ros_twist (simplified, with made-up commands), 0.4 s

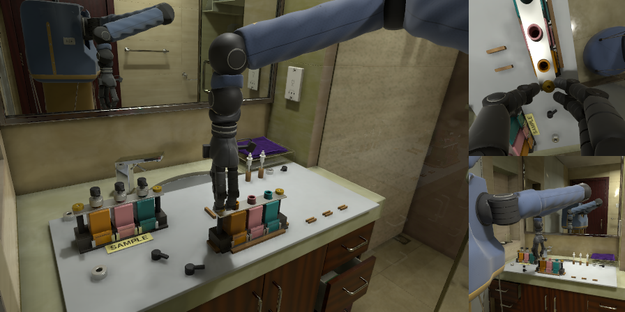R 706 -218 953, 1 -1 -100, -90 44 -1, 24, tips 0 -24 177, 15 22 178, -15 23 178. Base. Camera 192 242 1348, 67 -65 -37, -68 -73 6

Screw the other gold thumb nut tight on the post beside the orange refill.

twist: {linear: {x: 0.001, y: 0.003, z: 0.004}, angular: {x: 0.01, y: 0.01, z: 1.64}}
gripper: {position: 0.025}
thumb: {thumb_x: 0.000, thumb_y: 0.000, thumb_z: 0.000}
index: {index_x: 0.000, index_y: 0.003, index_z: -0.001}
middle: {middle_x: 0.000, middle_y: 0.000, middle_z: 0.000}
cmd_vel: {linear: {x: 0.000, y: 0.000}, angular: {z: 0.000}}
